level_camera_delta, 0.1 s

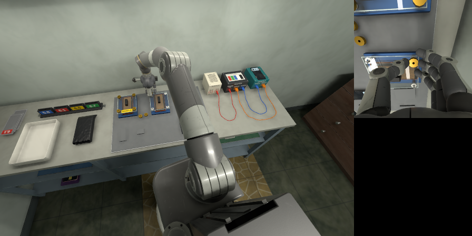R -195 822 749, 0 100 0, -8 0 100, 20, tips 0 -21 175, 30 15 176, 0 22 178, -30 15 176. Camera 894, 0 84 54, 100 0 0

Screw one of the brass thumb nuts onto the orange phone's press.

R498501501500551500485t500507498i500500500m500491497r500500500
